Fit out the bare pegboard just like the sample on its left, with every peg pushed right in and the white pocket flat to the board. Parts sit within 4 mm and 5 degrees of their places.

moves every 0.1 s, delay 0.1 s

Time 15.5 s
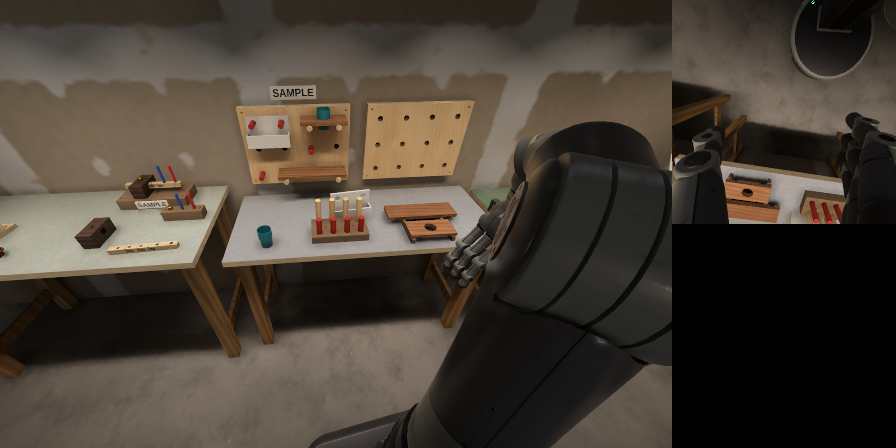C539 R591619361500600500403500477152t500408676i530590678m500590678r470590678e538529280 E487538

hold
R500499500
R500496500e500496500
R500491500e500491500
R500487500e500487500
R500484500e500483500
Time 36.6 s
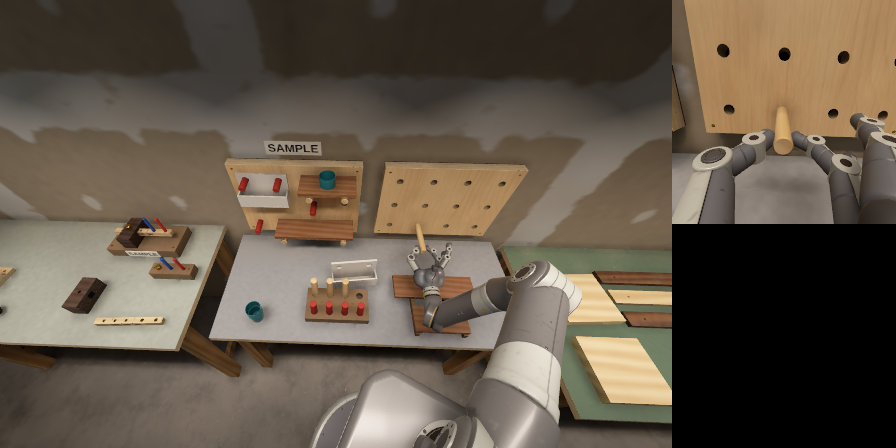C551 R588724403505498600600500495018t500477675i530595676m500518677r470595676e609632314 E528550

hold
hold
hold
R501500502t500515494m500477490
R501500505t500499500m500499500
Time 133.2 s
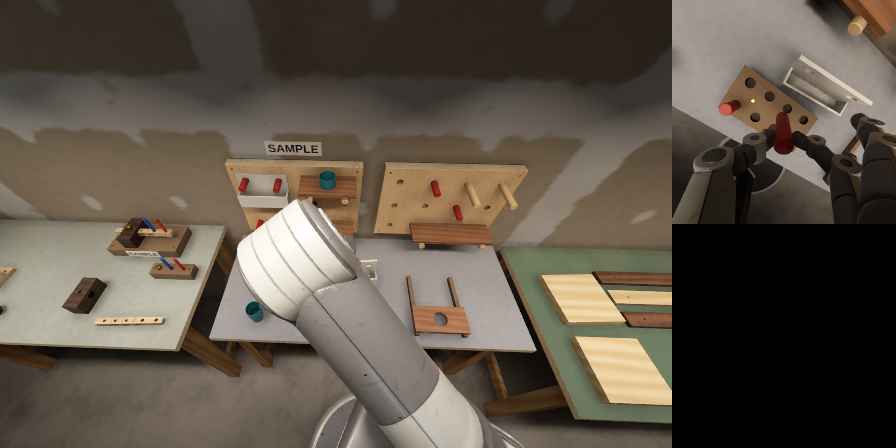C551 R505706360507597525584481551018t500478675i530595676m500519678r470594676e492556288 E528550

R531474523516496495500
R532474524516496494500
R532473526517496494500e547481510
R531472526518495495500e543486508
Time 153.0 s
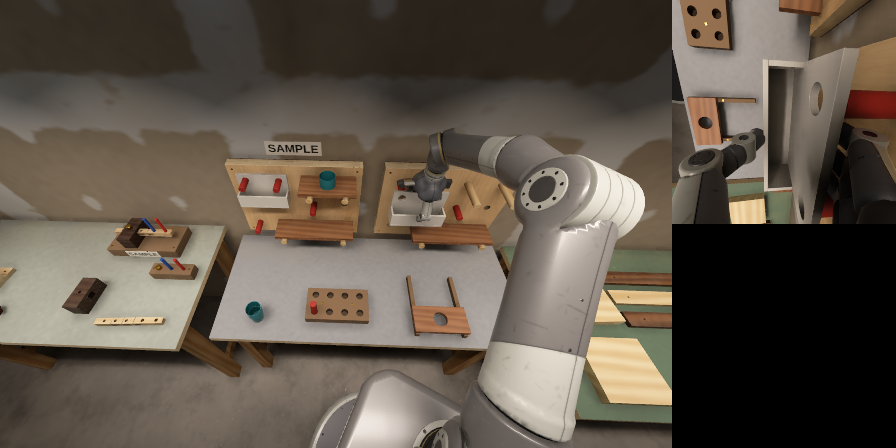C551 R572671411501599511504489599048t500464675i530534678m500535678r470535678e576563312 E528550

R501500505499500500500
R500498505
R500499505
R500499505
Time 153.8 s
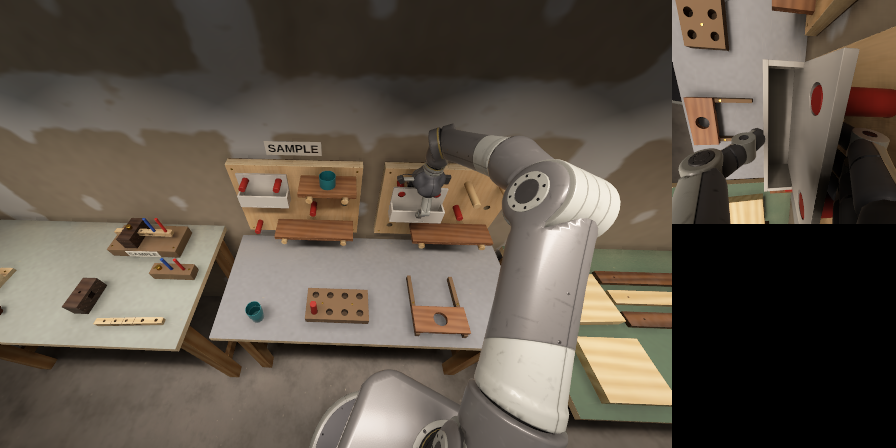C551 R572671415501599510504490599048t500464675i530534678m500535678r470535678e575567315 E528550

R501500505
R500499504
hold
hold
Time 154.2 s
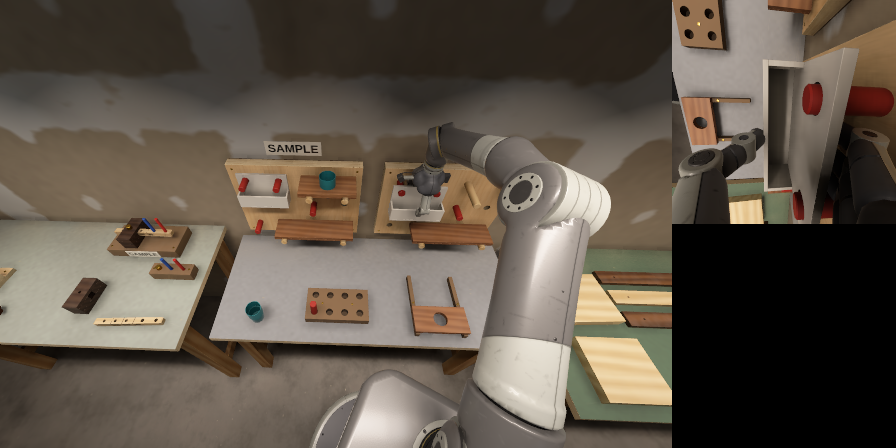C551 R572671417501599510504490599048t500463675i530535678m500535678r470535678e575569317 E528550

hold
R500500499t500515496i500491498m500491498r500491498
Rt500499500i500499500m500499500r500499500
Rt500499500i500501500m500501500r500501500
Rt500498500i500503500m500503500r500503500
Rt500498500i500504500m500504500r500504500
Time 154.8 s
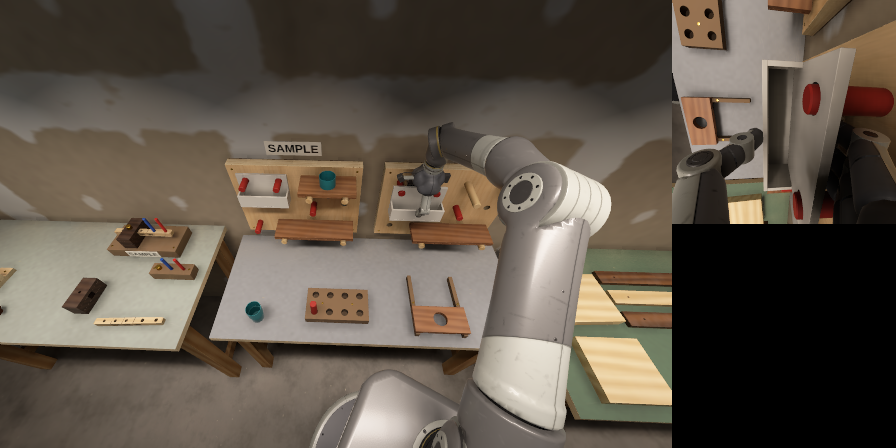C551 R572671417501599510504490599053t500460675i530537678m500537678r470537678e575569317 E528550

Rt500496500i500505500m500505500r500505500
hold
hold
hold
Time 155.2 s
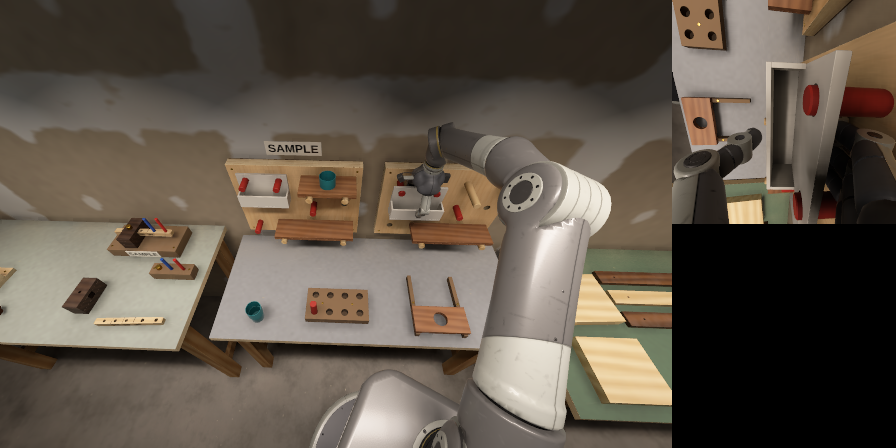C551 R572671417501599510504490599061t500457675i530541678m500541678r470541678e575569317 E528550

hold
R500496500
R500489500
R500480500e502494495
R500472500501500500500
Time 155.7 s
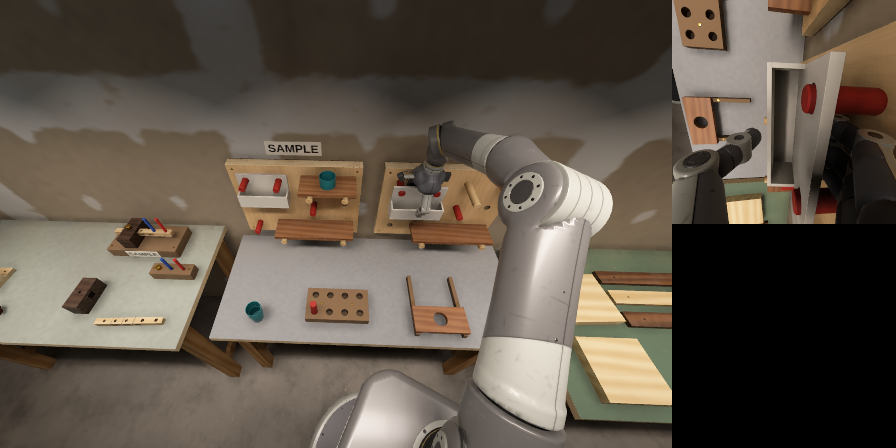C551 R572668417501599511504489599061t500457675i530541678m500541678r470541678e575567315 E528550

R501467500
R500466500
R499471497502499501500
R499479492506500500500
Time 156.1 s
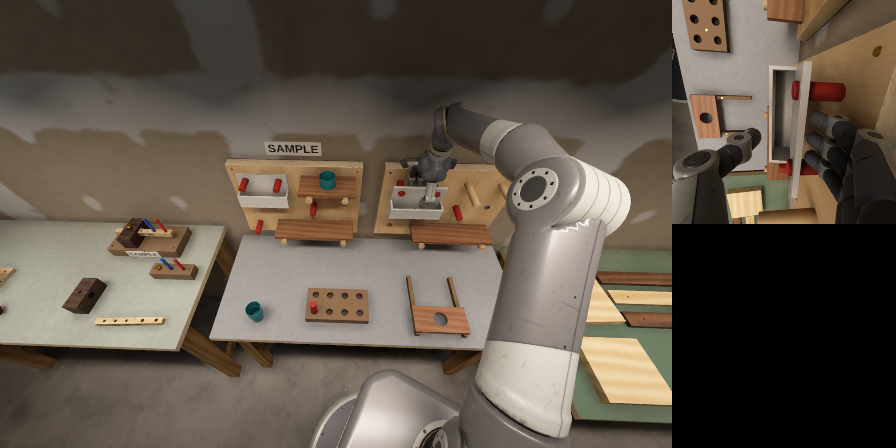C551 R572652416500599513503487599061t500457675i530541678m500541678r470541678e574561311 E528550

R500489485510500500500
R500498480513500500500
R500505478515500500500
R499512482516500500500
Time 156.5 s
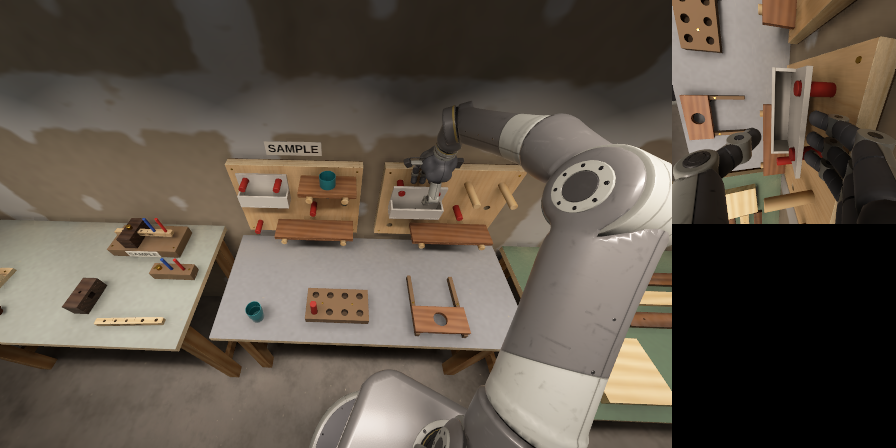C551 R572650411501596529503471596061t500457675i530541678m500541678r470541678e576548296 E528550

R499517487517500499500
R499521493518500499500
R500523498517500500500
R500521500514500500500
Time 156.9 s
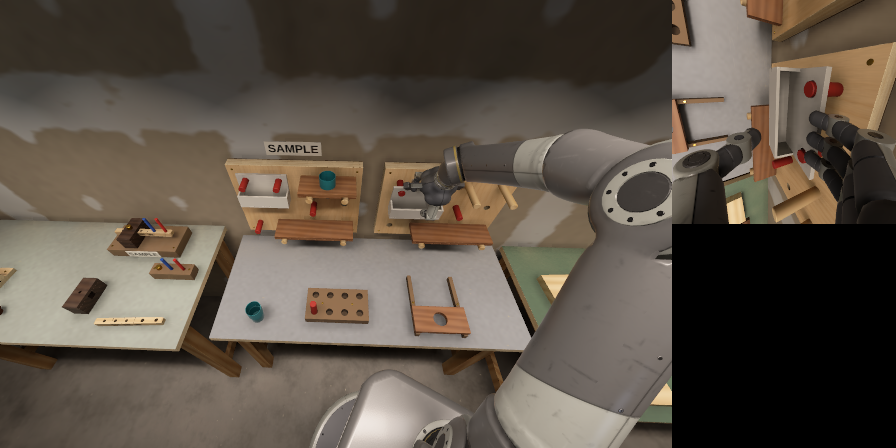C551 R572659406502583555503445583061t500457675i530541678m500541678r470541678e573542289 E528550

R500516501511500500500
R498514501510500500500
R499512502509500499500
R501508509507500499500
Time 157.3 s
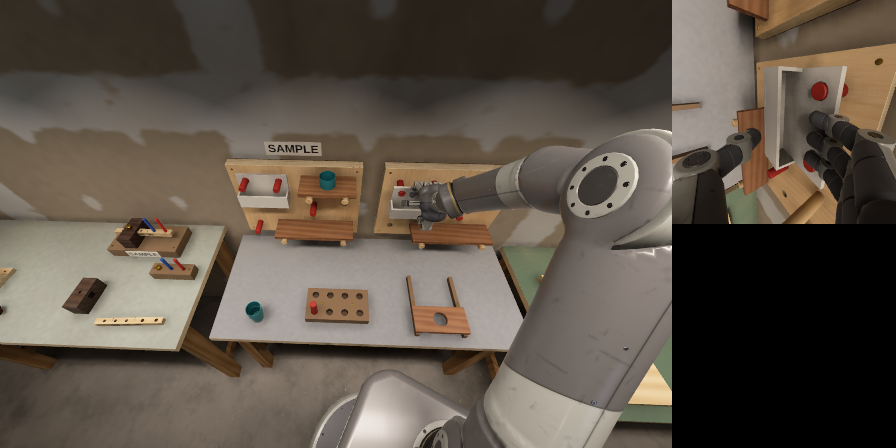C551 R571666407502574568503432574061t500457675i530541678m500541678r470541678e563542294 E528550

R502505516505500499500
R502503520
R501501521
R500499520
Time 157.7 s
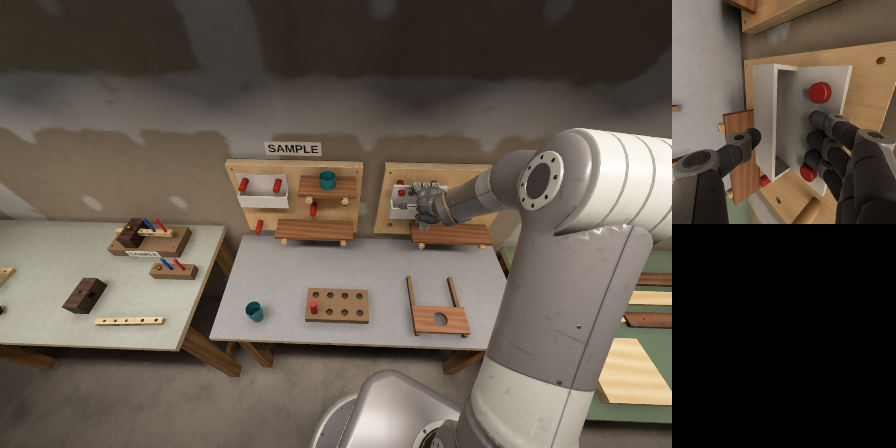C551 R572667414502571571503429571061t500457675i530541678m500541678r470541678e561546299 E528550

R500500518
R501500513
R501500510
R501499508
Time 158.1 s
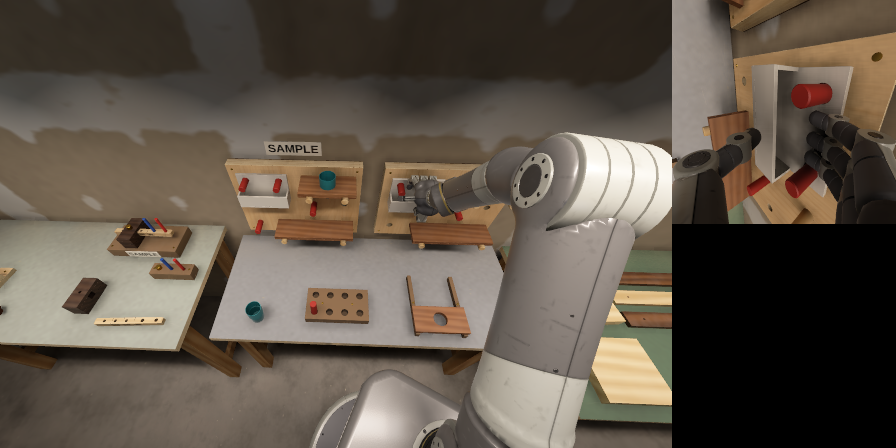C551 R572667421502571571503429571061t500457675i530541678m500541678r470541678e563549302 E528550

R500499504
R500498496
R499496488m500502500
R499493478m500501500
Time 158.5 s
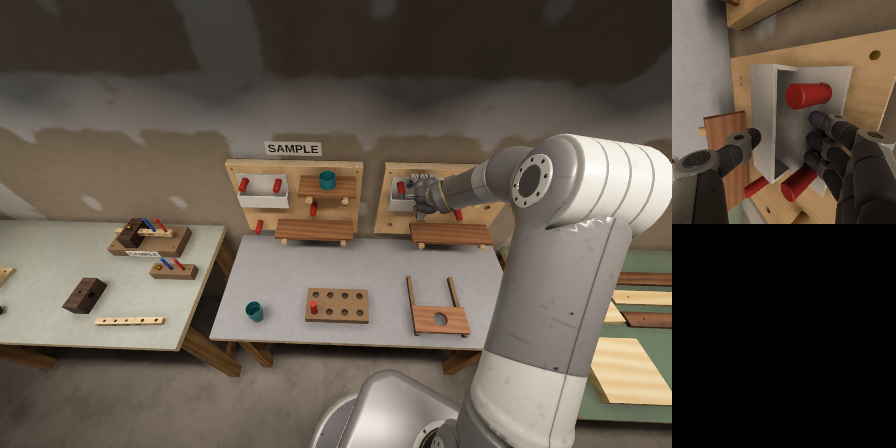C551 R572666420502571571503429571061t500457675i530541678m500541678r470541678e562547301 E528550

R499491472e492484482
R499493475e493487483
R500496482e497491488
R500499492e499496494
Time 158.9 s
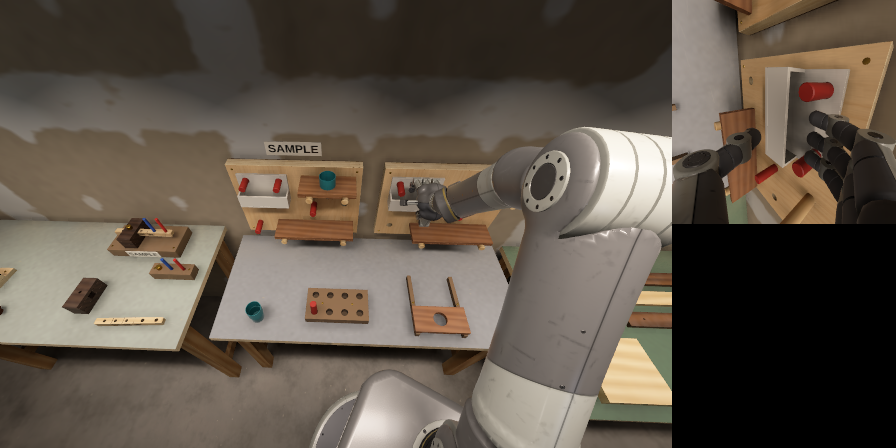C551 R572663410502570571503429570061t500457675i530541678m500542678r470541678e560541294 E528550

R500500498e500499499
Re501500500
hold
hold
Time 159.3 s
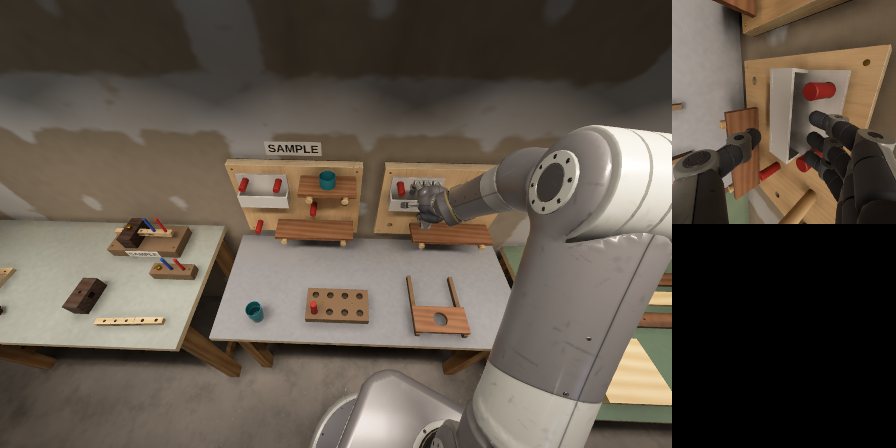C551 R572663409502571571503429571061t500457675i530541678m500542678r470541678e560541294 E528550

hold
hold
R501503494t500494500i500506500m500505500r500505500
R503507486498500500500t500486500i500514500m500513500r500514500
R505512475496500500500t500478500i500521500m500521500r500521500
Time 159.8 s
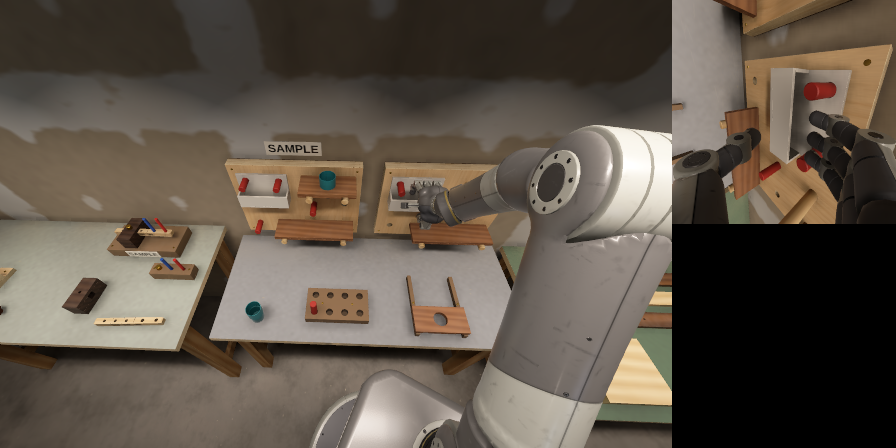C551 R572664406502572570503430571072t500452675i530547678m500547678r470547678e560541293 E528550

R507518465495500501500t500476500i500523500m500523500r500523500
R509526461493500501500t500483500
R510532462490500500500
R512537465489500500500
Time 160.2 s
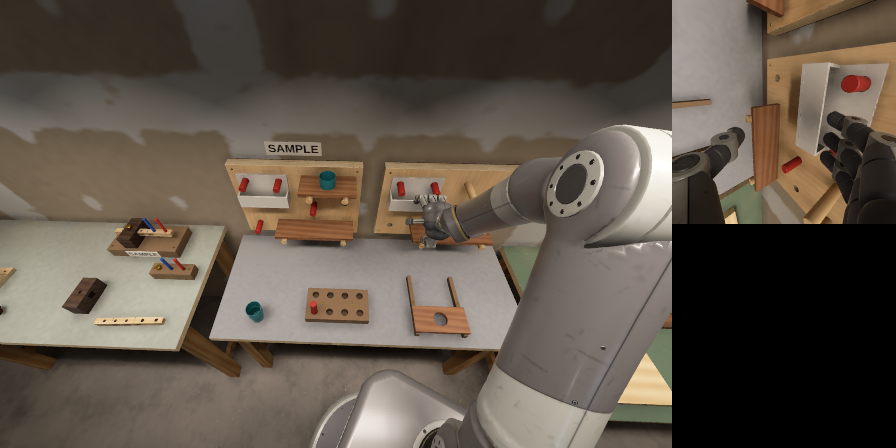C551 R575673392502577563503436577114t500431676i530568678m500568678r470568678e563540291 E528550

R514540468488500501500
R516540469488500501500
R516540468488500501500
R514540468488500501500
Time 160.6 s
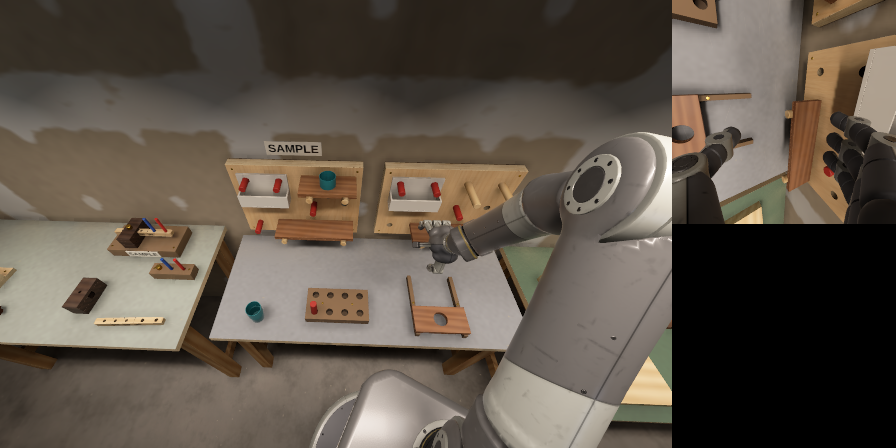C551 R582691377501587549503451587117t500429676i530569678m500569678r470569678e574546295 E528550

R514540469488500500500
R515540469488500500500
R515541469488500500500
R515540469489500501500
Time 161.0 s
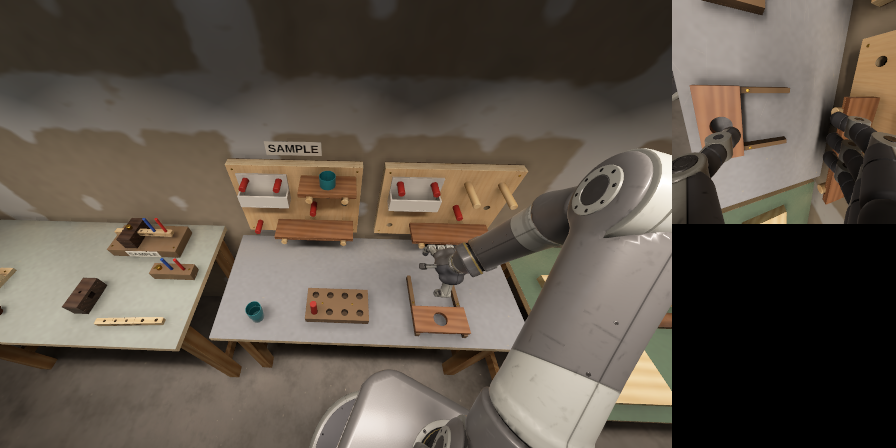C551 R589710362501595532503468595117t500429676i530569678m500569678r470569678e584555301 E528550

R514540469489500501500
R514539469489500500500
R514539471489500500500e520529511
R511536477491500500500e518529510
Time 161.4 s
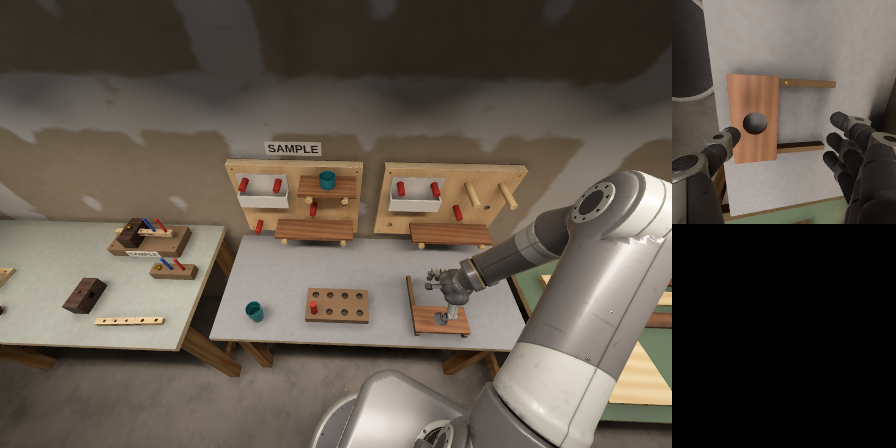C551 R595728348500599516503484599117t500429676i530569678m500569678r470569678e595568305 E528550

R508531483494500500500
R504522491496500499500
R501512497
R500505499
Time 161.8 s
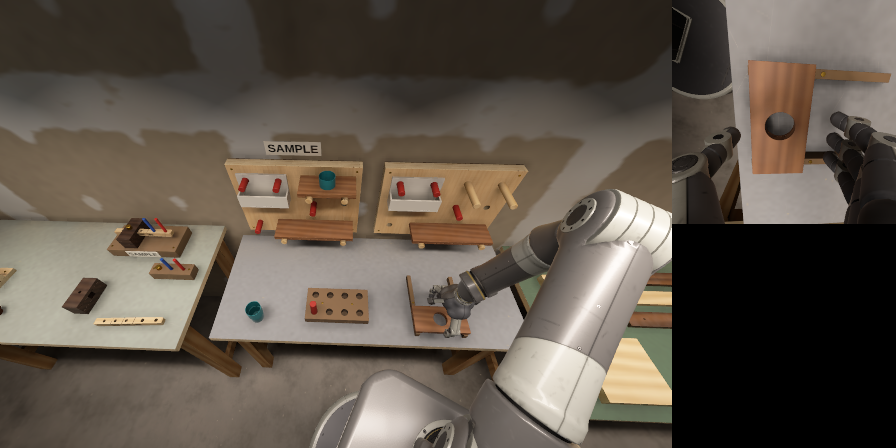C551 R598740342500600507503493600117t500429676i530569678m500569678r470569678e597576310 E528550

hold
hold
hold
hold
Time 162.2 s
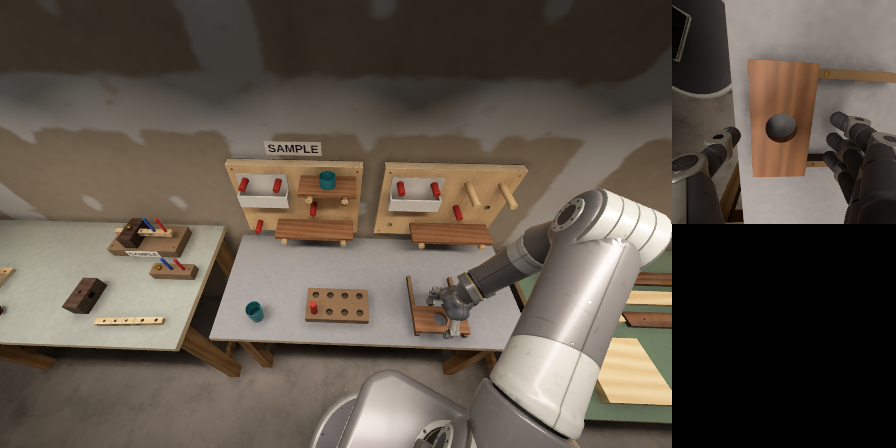C551 R598741341500600507503493600117t500429676i530569678m500569678r470569678e596577310 E528550

hold
hold
R501505500t500510500i500492500m500492500r500491500
R502511500t500514500i500488500m500488500r500488500
R502517500t500512500i500488500m500488500r500488500
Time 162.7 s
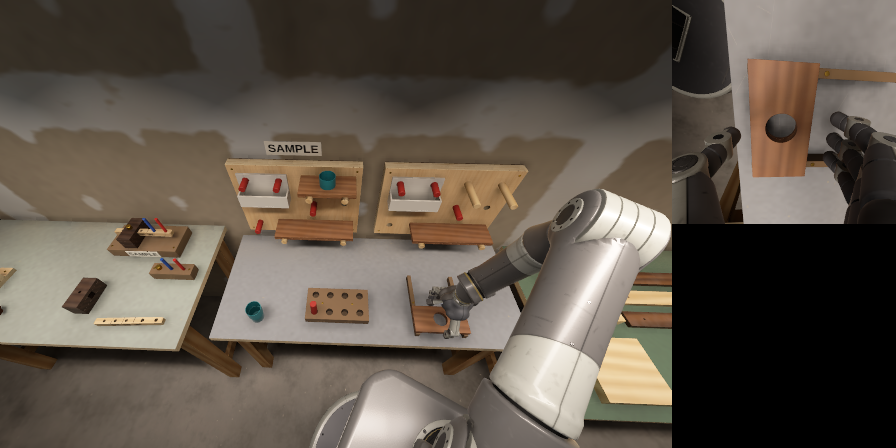C551 R598742341500600507503493600109t500433676i530565678m500565678r470565678e597579312 E528550

R502520500i500489500m500489500r500495500
R500517500t500503500i500495500m500495500r500495500
R500512501t500493500i500499500m500501500r500499500
R500510499t500500501i500499500m500499500r500497500
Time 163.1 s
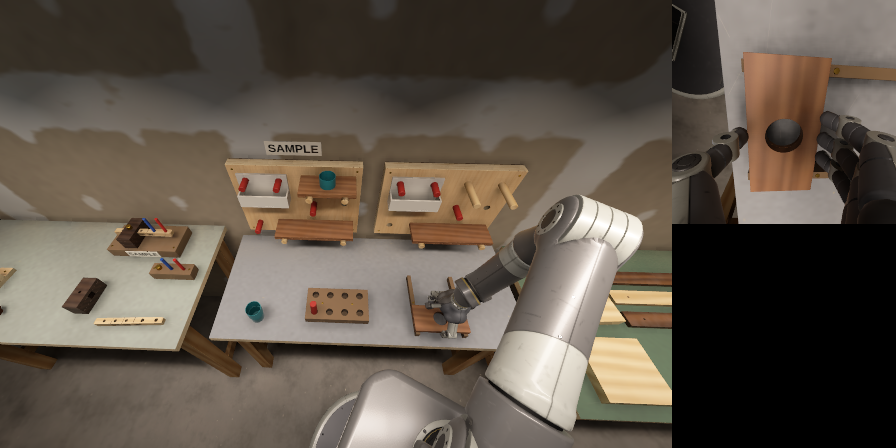C551 R599749342500600508503492600096t500438676i530557678m500557678r470557678e596584315 E528550

Rr500498500
Rt500508500i500494500m500493500r500494500
R500499499500500500500t500509500i500494500
Rt500510500i500494500r500494500
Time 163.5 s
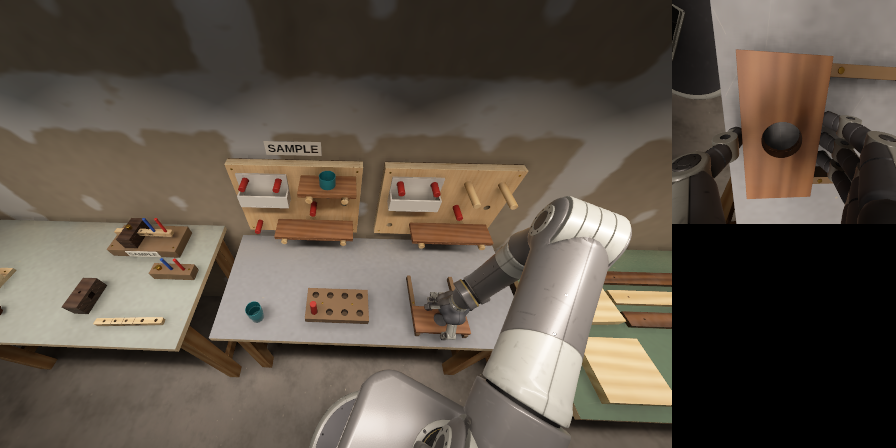C551 R599751341500600507503493600096t500436676i530556678m500556678r470556678e595586316 E528550

Ri500494500m500494500
Rt500511500r500494500
Rt500512500i500493500m500493500
R500499500
R500495500t500514500i500492500m500492500r500493500
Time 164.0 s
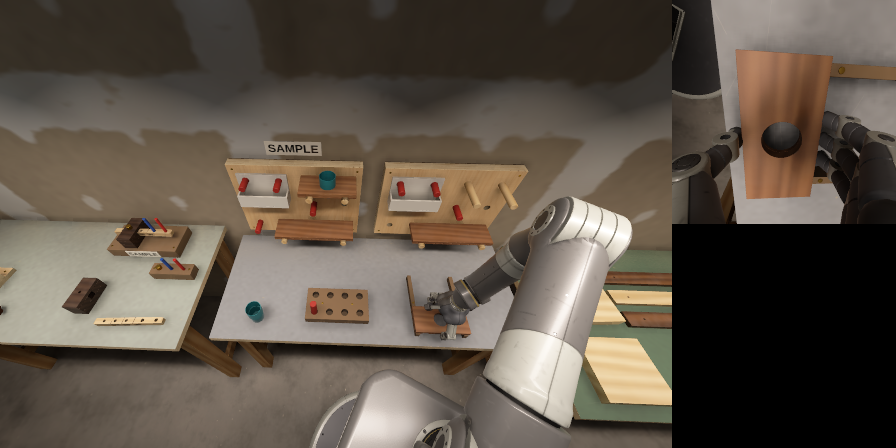C551 R599751341500600507503493600096t500437676i530555678m500555678r470556678e595586316 E528550

R500489500
R501480502t500516500r500492500
R503472504
R507463508t500517500i500491500m500491500r500491500
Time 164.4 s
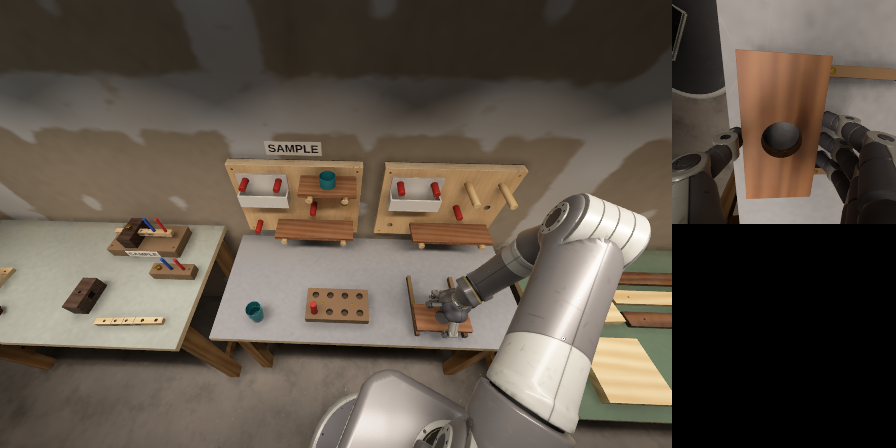C551 R600741343500600507503493600095t500437676i530555678m500555678r470555678e597579311 E528550

R509458512t500518500i500490500m500490500
R512454516
R514453518t500520500i500490500m500490500r500490500
R515452519e513481468
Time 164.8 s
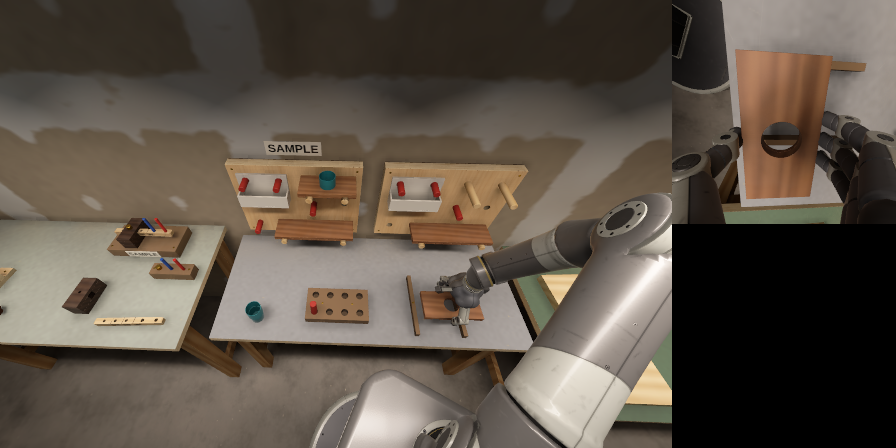C551 R605720350500600507503493600095t500437676i530555678m500555678r470555678e603567297 E528550

R515452519t500522499i500489500m500489500r500489500
R515452519
R514452519t500523499i500488500m500488500
R514452519
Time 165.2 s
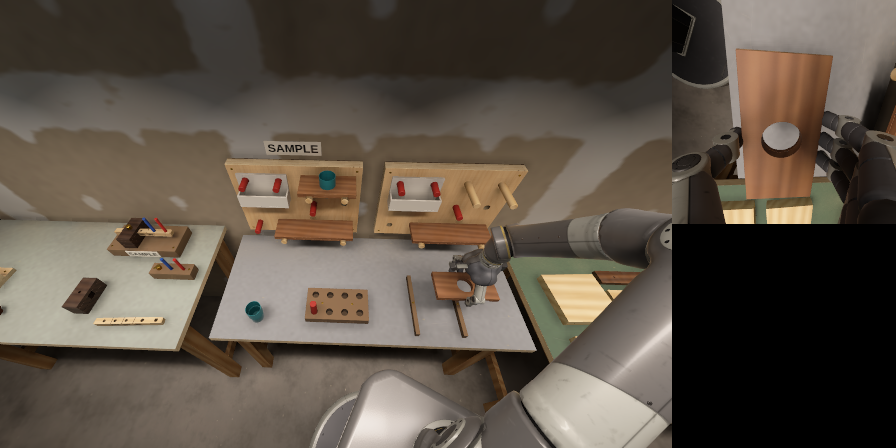C551 R612698358500600507503493600095t500437676i530555678m500555678r470555678e605559286 E528550

R514452519t500525498i500487499m500487499r500487499
R515452519
R515452519t500526498i500486499m500486499r500486499
R514452519
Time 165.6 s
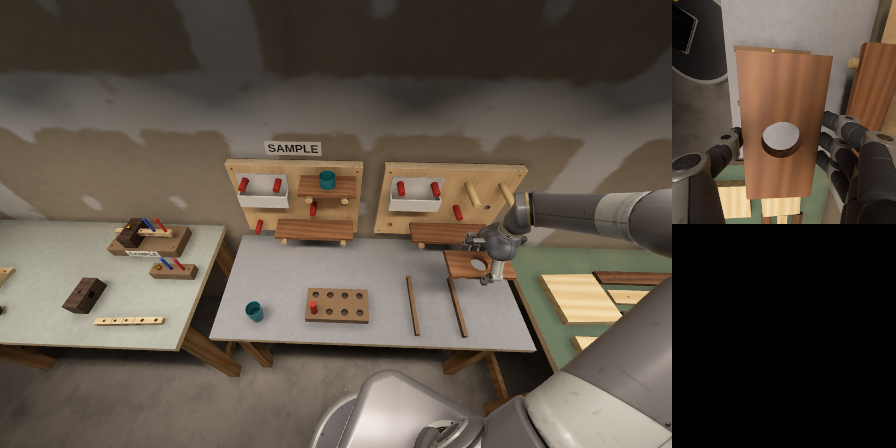C551 R617680366500600507503493600094t500437676i530555678m500555678r470555678e602553281 E528550

R515452519t500528498i500485499m500485499e498495496
R515455520
R516457522t500530498i500484499m500484499r500485499
R515464529
